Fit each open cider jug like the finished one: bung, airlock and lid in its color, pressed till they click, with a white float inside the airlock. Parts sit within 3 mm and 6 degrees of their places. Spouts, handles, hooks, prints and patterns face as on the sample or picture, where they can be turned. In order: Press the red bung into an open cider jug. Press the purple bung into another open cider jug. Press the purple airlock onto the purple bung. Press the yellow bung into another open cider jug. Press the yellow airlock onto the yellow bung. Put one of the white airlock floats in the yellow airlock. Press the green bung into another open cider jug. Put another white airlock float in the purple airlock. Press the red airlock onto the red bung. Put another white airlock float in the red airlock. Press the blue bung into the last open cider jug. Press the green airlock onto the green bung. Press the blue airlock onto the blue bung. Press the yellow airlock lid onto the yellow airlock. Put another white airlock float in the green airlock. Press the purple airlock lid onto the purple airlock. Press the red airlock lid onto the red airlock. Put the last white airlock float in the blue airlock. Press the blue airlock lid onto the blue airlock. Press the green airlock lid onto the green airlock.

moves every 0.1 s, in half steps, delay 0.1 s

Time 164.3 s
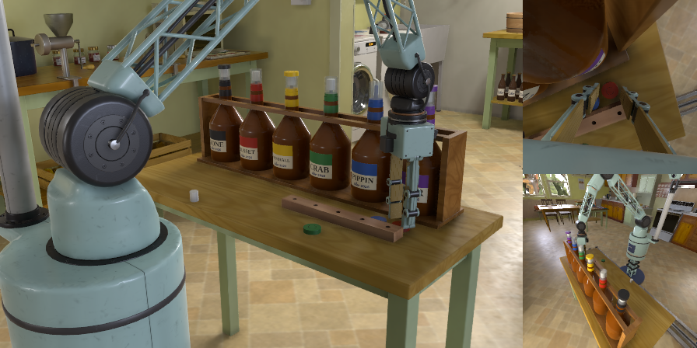C519 R585640573500600500526500403054e536453537

R500516500
hold
hold
R500498500500500500460
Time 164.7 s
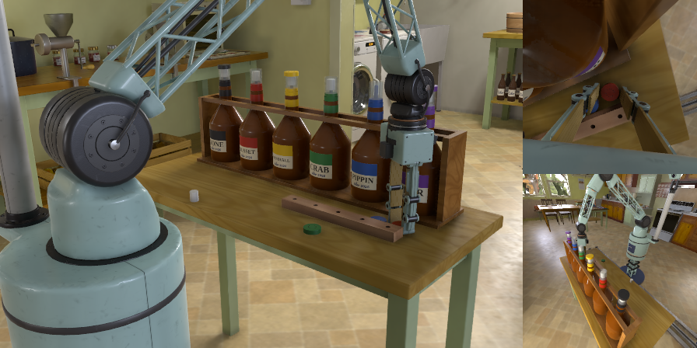C519 R585643573500600500526500403055e538456538

R500500500500500500460
R500500500500500500460
R500500500500500500490
R500500500500500500490
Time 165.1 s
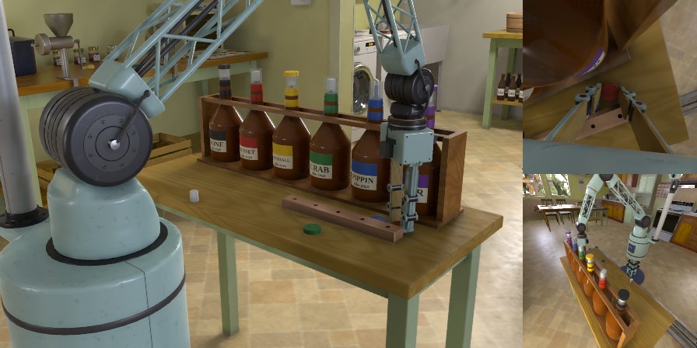C519 R585643573500600500526500403044e538456538

R500500500500500500490
hold
R498492501
R494484502
R484468508
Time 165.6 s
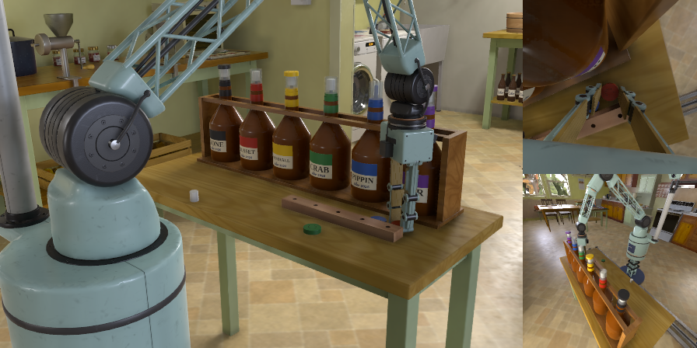C519 R585642573500600500526500403043e538455538

R475458513
R461442522498498501500
R452432530498496501500
R442422540498496501500
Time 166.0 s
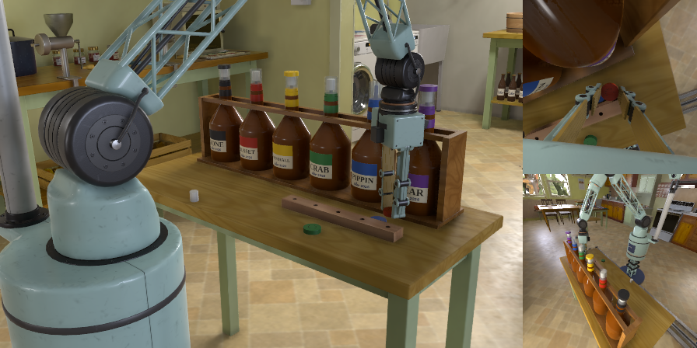C519 R579632576500600501526500404043e531449537

R439418545498496501500
R436418551500496503500
R437422555500496503500
R438424559500496503500
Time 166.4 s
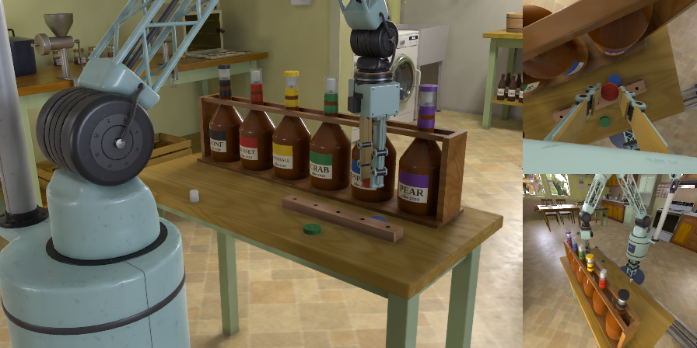C519 R566615586502600500529500404043e516437538

R439426564500496503500
R438428567501496504500
R438430569501496504500
R438432572501494504500
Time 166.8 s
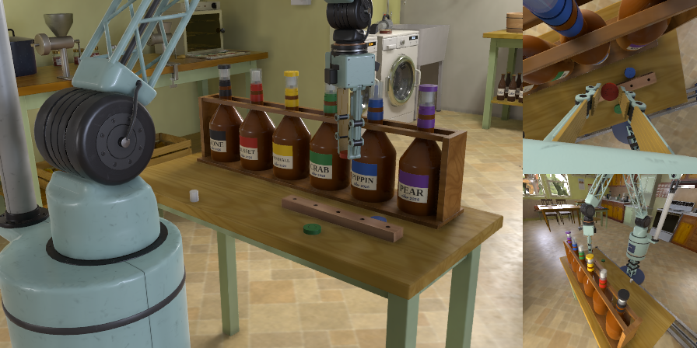C519 R553600599501600500532499405043e502429539

R438434575
R440436578500496503500
R443438578500496503500
R443440581501494502500
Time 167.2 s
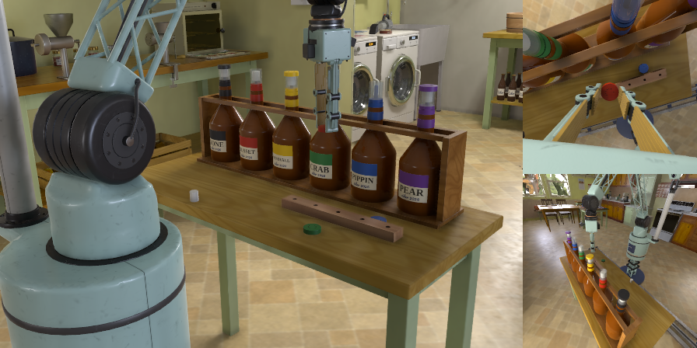C519 R541586614501600499535499406043e490425541

R442442584503494503500
R444446586503496503500
R446448589503496503500
R447450590501494502500
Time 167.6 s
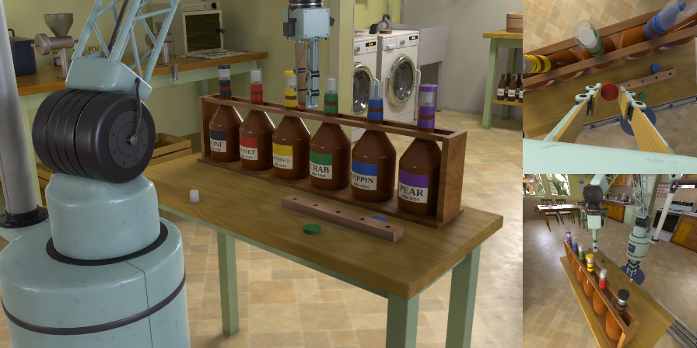C519 R529574631501600499538499407043e481424545

R447452593501494502500
R447456593
R449458595504496502500
R451462598504494502500
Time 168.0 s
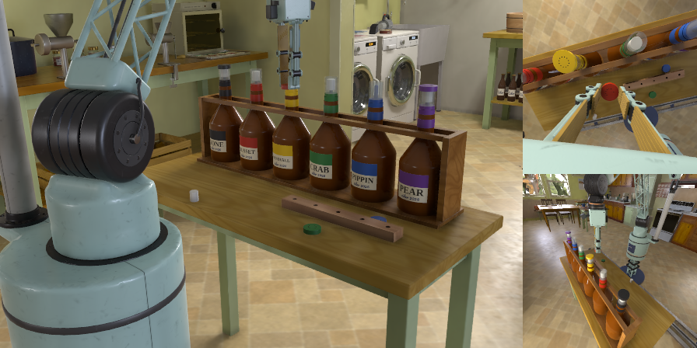C519 R519565648501600498540498409043e475427553

R452464599
R452468602501496502500
R452470602503496500500
R453476604503496500500
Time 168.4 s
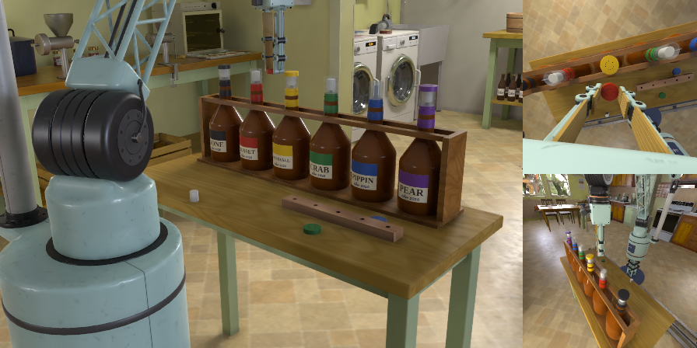C519 R509556668500600498543499410043e471434564

R457482605504496502500
R462490604504496502500
R464498597503496500500
R470508582
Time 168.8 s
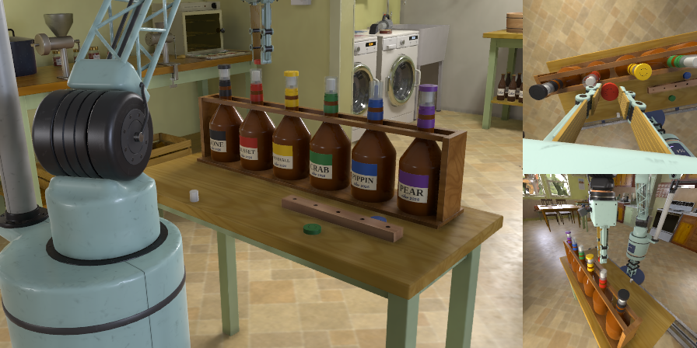C519 R499551691500600498546499411043e468447579

R479520562503498500500
R489522537
R497520518
R501512507
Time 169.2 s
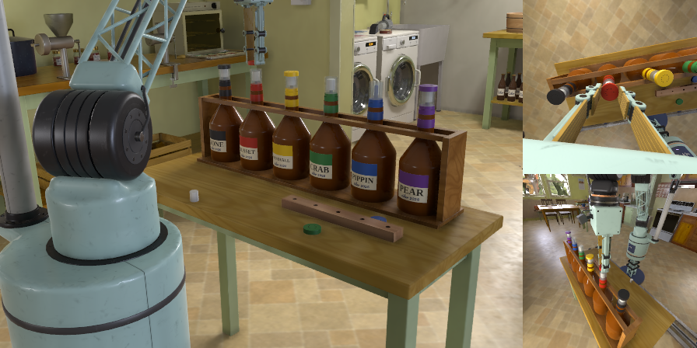C519 R495554703500600498547499412043e466459589

hold
hold
hold
hold
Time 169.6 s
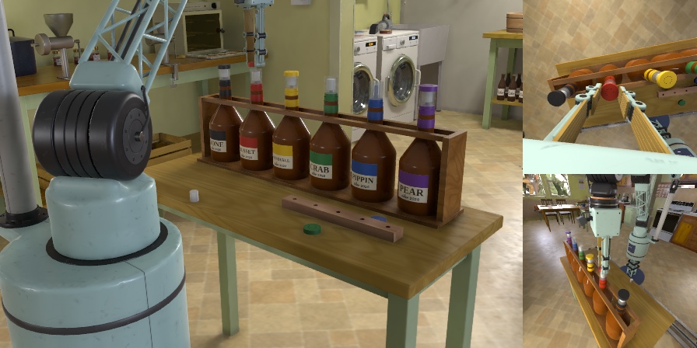C519 R495555703500600500547500412043e466459590

R502508499
R503516500
R501522502
R501524502
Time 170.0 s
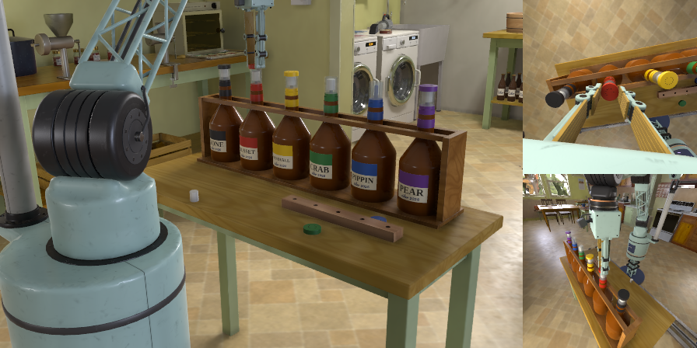C519 R495558703500600499547500412043e466460590

R500526500
R500528500
R500534500
R500544500500500500500
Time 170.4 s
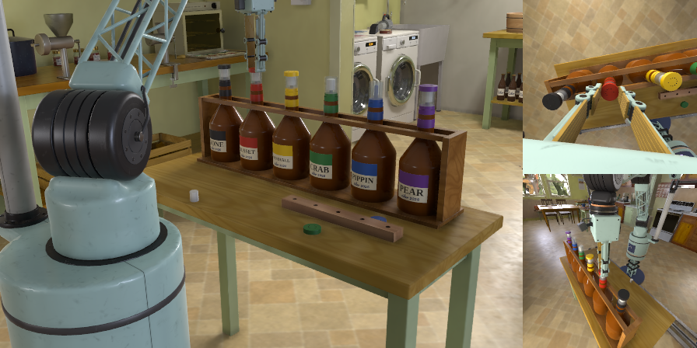C519 R495560703500600500547500412043e466460590

R500546500
hold
hold
R500524500
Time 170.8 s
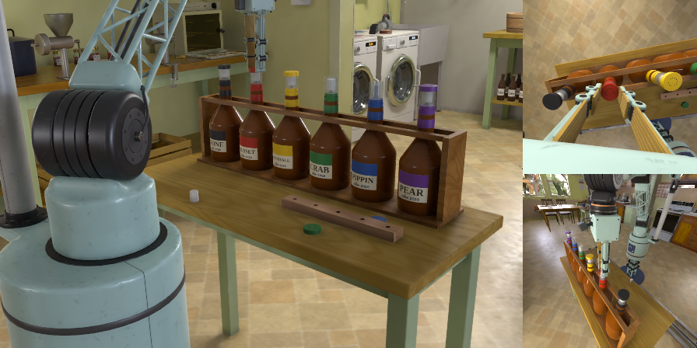C519 R495560703500600501547501412043e466459590

R500506500497500500515
R499502498
hold
hold
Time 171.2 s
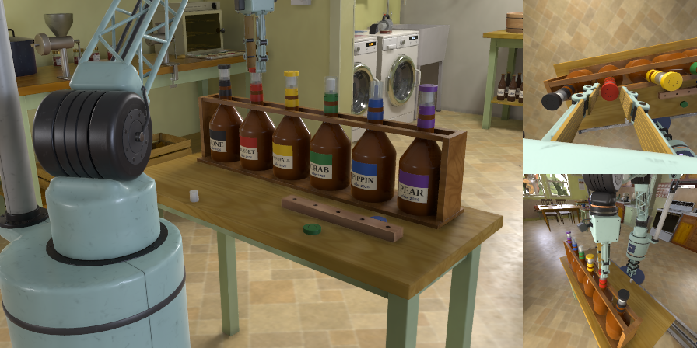C519 R495561703500600500547500412059e466460590

R500494500
R497486497
R494476489
R476470465500498500500
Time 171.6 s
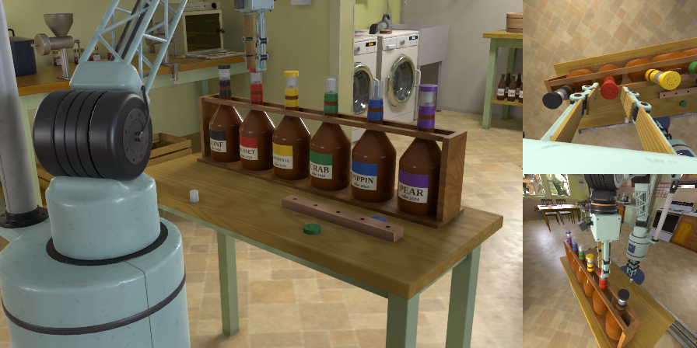C519 R495559703500600500547500412059e466459589

R460474439500496500500
R445488418500492500500
R440510412500492500500
R440534412498490501500
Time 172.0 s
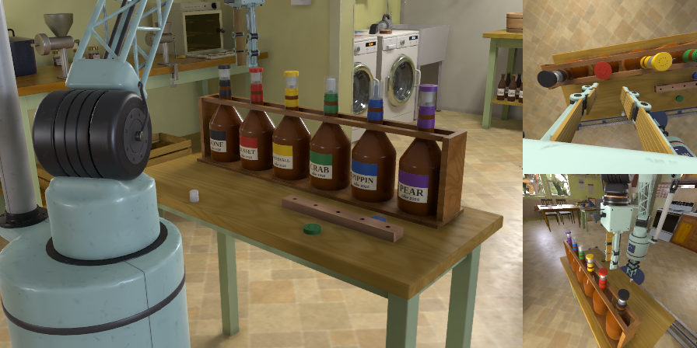C519 R486555690500600501551500414059e461446579

R442544411498490501500
R447554417497490503500
R446562420496490501500
R449570426496490501500
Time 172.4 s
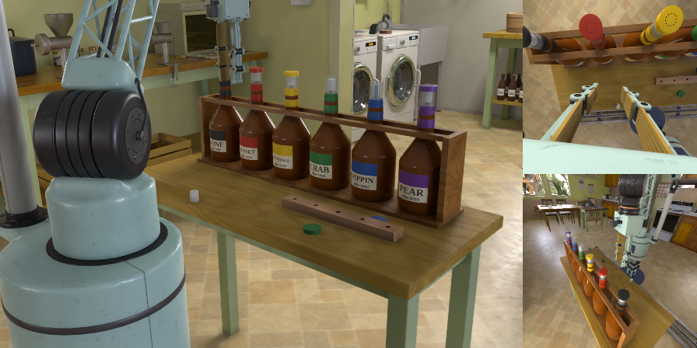C519 R474565672500600502556501417059e455432566

R451576429497490500480
R457578432498490501500
R456582435497490503500
R460584439497490503500
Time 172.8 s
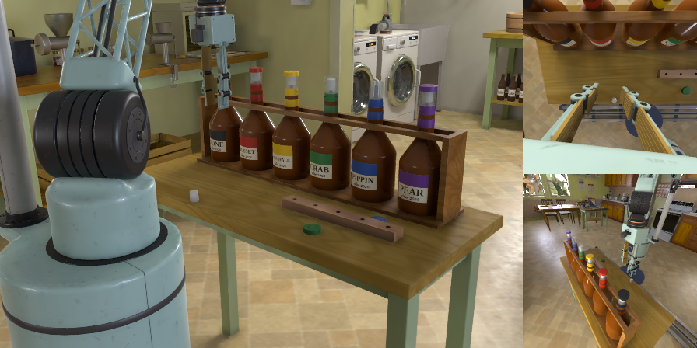C519 R465581657501600501562501422051e450428562

R462590441498490501500
R463592445498490501500
R464592447498490501500
R468596452498490501500
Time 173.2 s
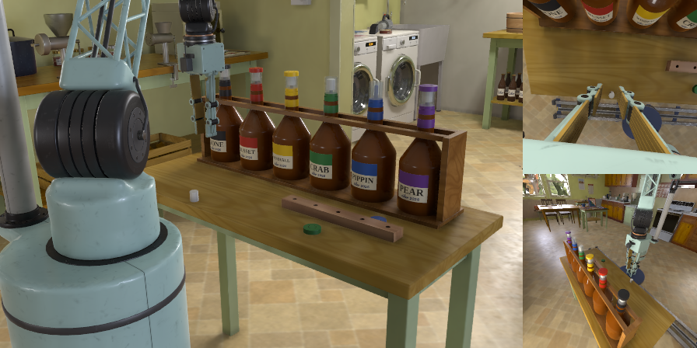C519 R457600645500600501568500427039e447429563

R469598453498490501500
R473596458498492501500
R475592464498492501500
R483576473500494500500
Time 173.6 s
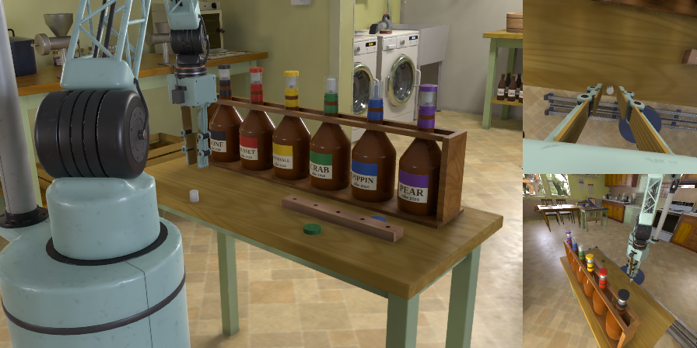C519 R450620636500600500573500431039e444435571

R488558479500496500500
R493538488
R495524494
R499512498
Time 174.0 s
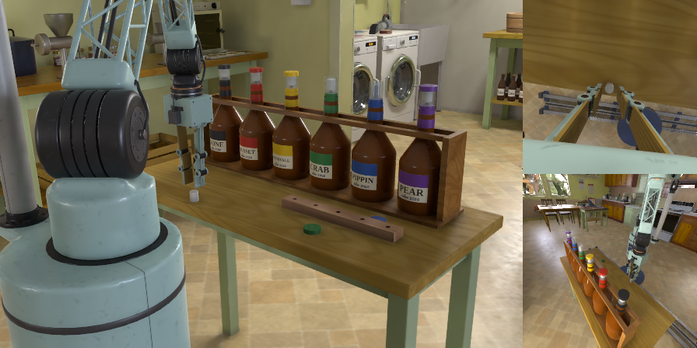C519 R448632632500600500574500433039e443442578

hold
R500500500
hold
hold
hold
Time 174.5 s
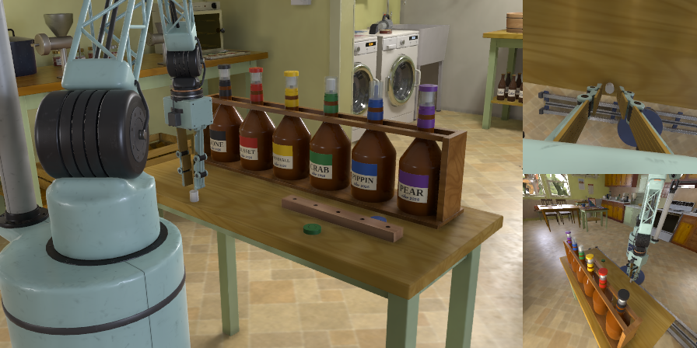C519 R448632632500600500574500433039e443442579

R500514500
R498528501
R498530501
R500520500
R500508500
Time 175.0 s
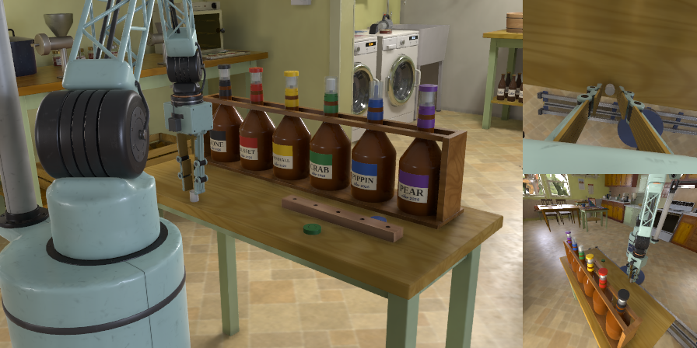C519 R448637632500600499574500433039e443446582

hold
R500500500
R500500500500500500484
hold
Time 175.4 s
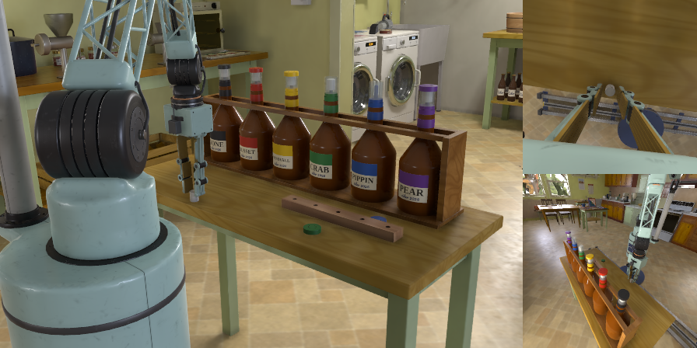C519 R448638632500600500574500433039e443446582

R500500500
hold
R500500500500500500497
hold
R502498499
R506488501
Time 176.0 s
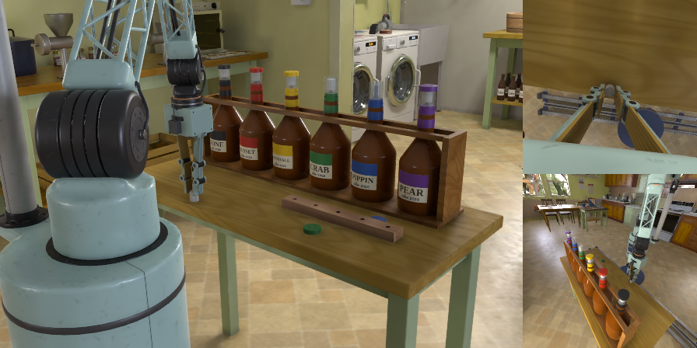C519 R448638632500600500574500433024e443446582

R513474500
R530450499
R547432497
R564418496
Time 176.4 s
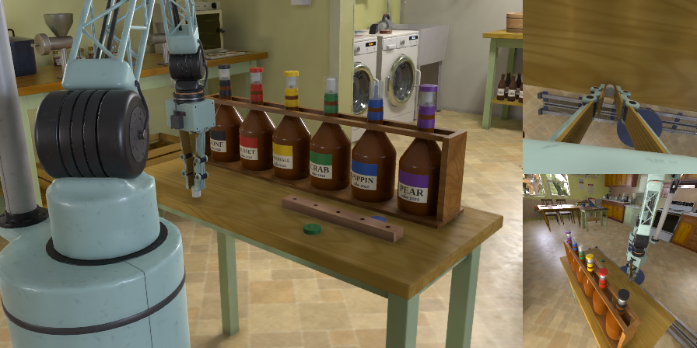C519 R450633632500600500574500433024e445443579

R573416497
R578416497
R580420496
R581422495
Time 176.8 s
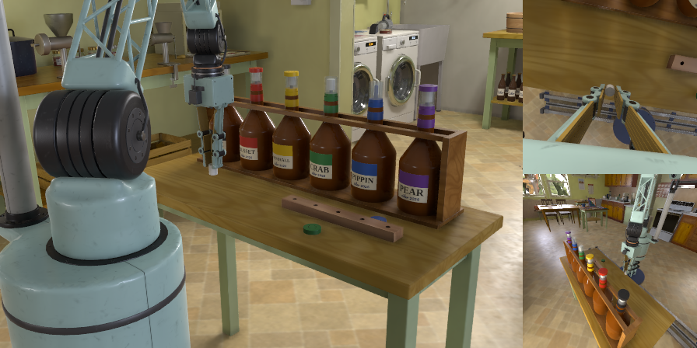C519 R463618631500600501574501433024e453432567

R586422494
R589424494
R588428497
R590430496
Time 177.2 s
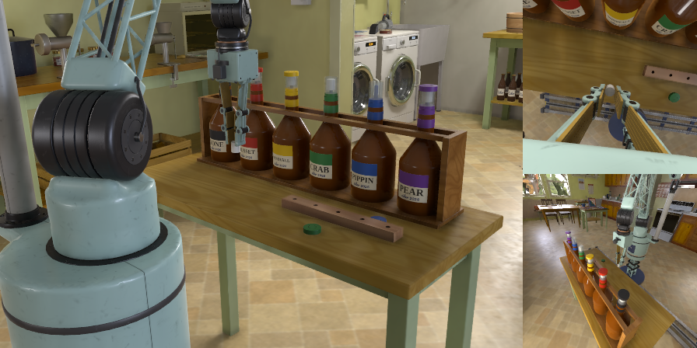C519 R482599630499600501574501433024e461425555

R591428494
R591432494
R593434496
R596436496
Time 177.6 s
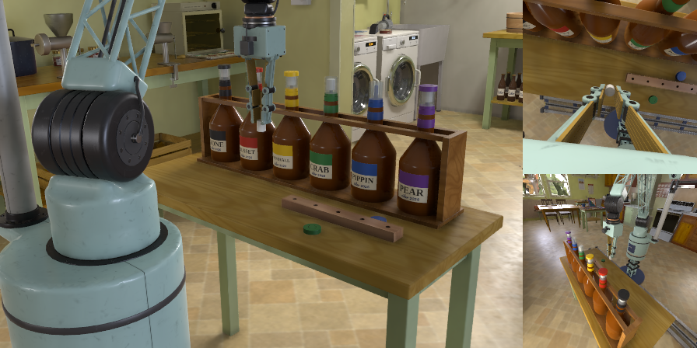C519 R501584629499600500574501433024e468421547

R597438495
R597442495
R597442495
R600444495
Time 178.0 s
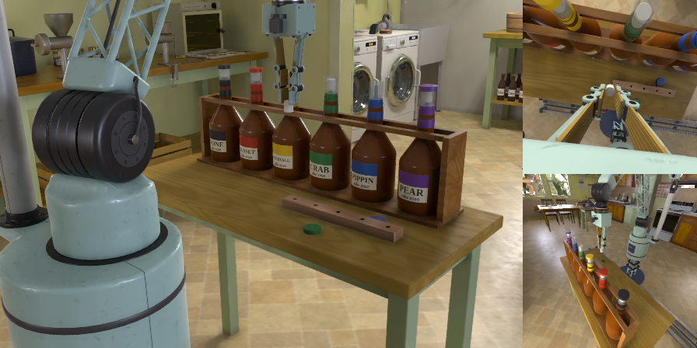C519 R520571628499600500574501433024e476420541

R603446495
R604450494
R604452494
R606456496
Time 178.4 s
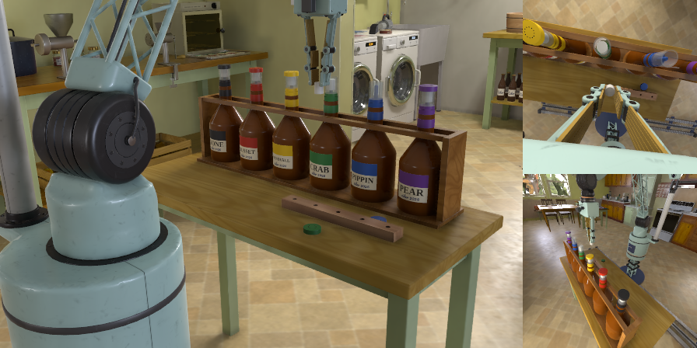C519 R541559627499600500574501433024e484421538

R606460496
R604468494
R598478496
R583494496
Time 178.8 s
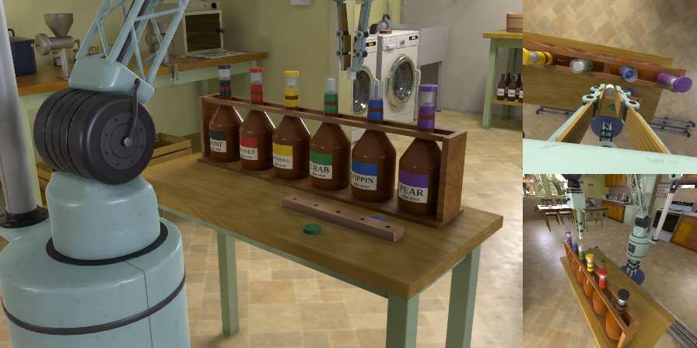C519 R562550625499600500574501433024e494425538

R564508496
R538516499
R518518500
R504514502
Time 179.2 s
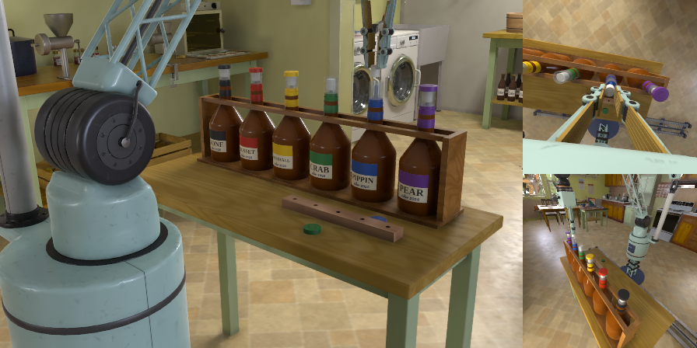C519 R576550624499600500574501433024e503430540

hold
hold
hold
hold
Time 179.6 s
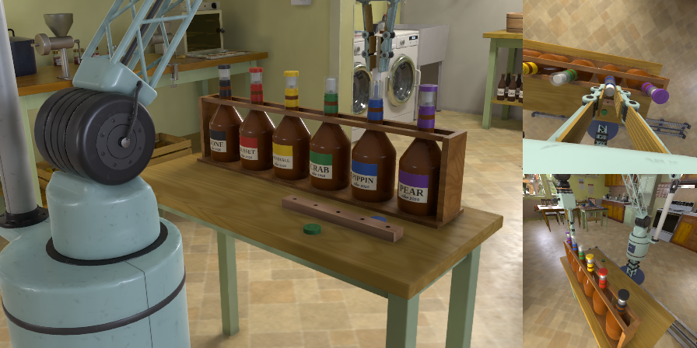C519 R577552625500600500574500433024e503430540

R500508500
R500516500
R500522500
R500522500
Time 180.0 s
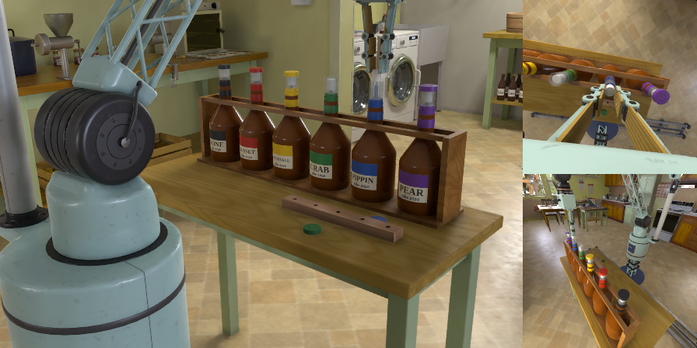C519 R577553625500600500574500433024e503431541

R500520500
R500518500
R500512500
R500504500500500500503
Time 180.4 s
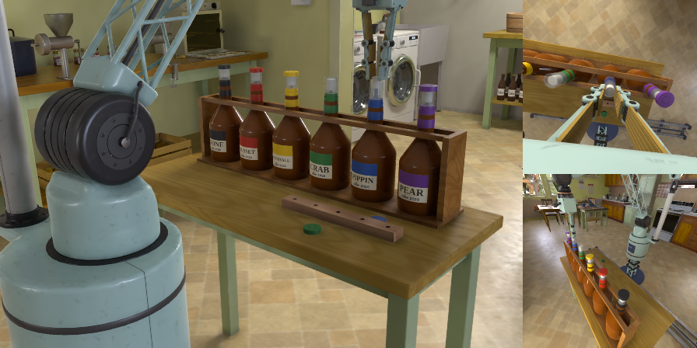C519 R577558625500600500574500433024e504432542

hold
R500500500500500500508
hold
hold
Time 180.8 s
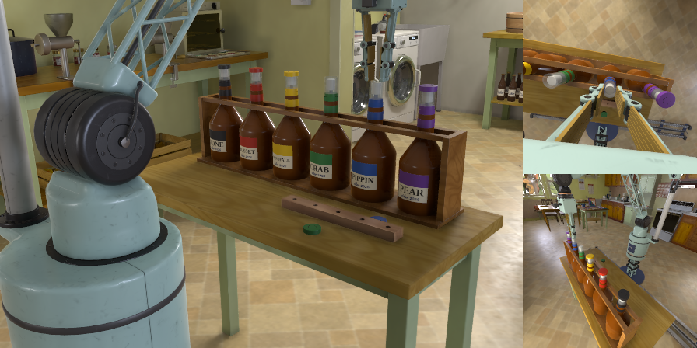C519 R577558625500600500574500433032e504432542

hold
hold
hold
R499488496
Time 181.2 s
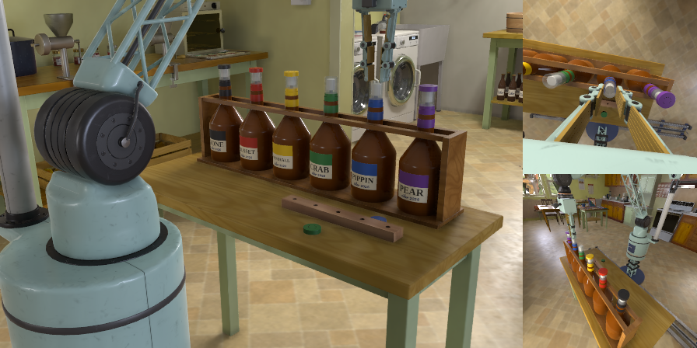C519 R577558625500600500574500433032e504432542

R497478487
R487484459
R481506433
R479538419
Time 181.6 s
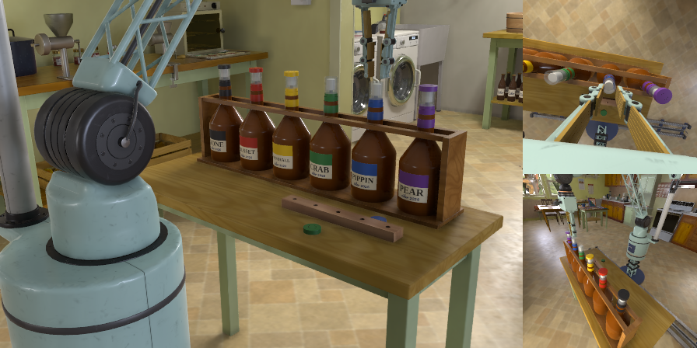C519 R576556621500600500574500433032e502429539

R481562420
R483584426
R488588432
R491596440
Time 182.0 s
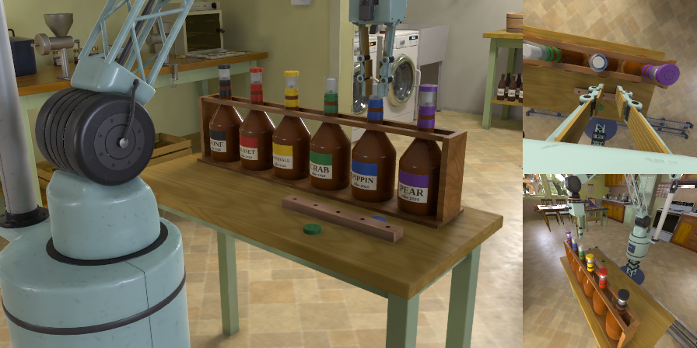C519 R572567605500600501574500433032e500424531

R494600445498500501527
R496602451
R498602457
R499606462
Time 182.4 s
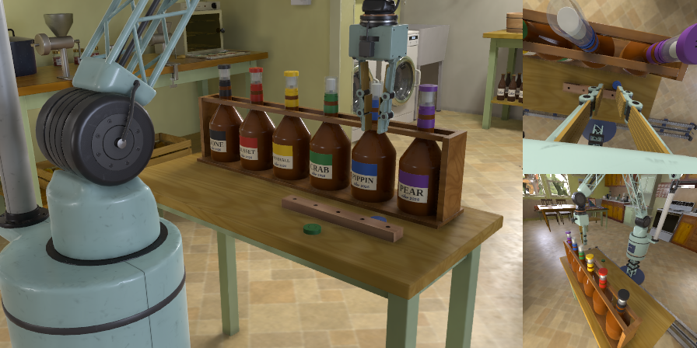C519 R570588593500600501574501433038e506426531

R502606465
R503610469
R504608473
R506604479
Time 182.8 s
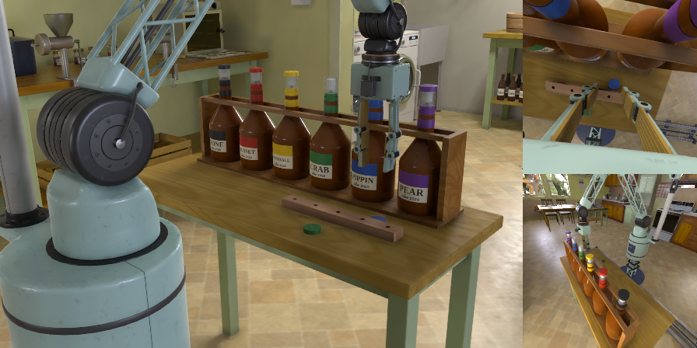C519 R570610586499600500574501433059e515435535

R506596482
R507580489
R505564493
R505542496
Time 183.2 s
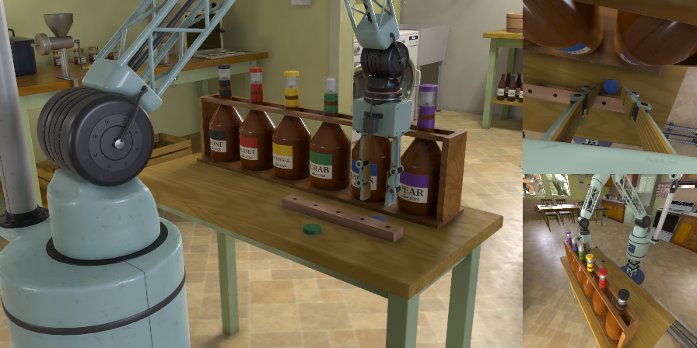C519 R572630582499600500574501433059e525446541

R500526497
R500510500
hold
hold
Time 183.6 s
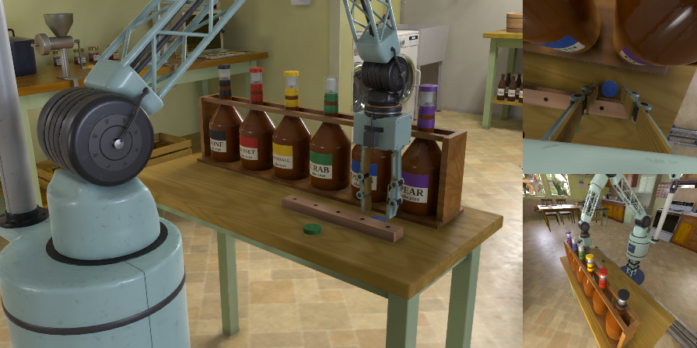C519 R572637582500600500574500433059e528450543

hold
hold
R500514500
R499528498
R499534498
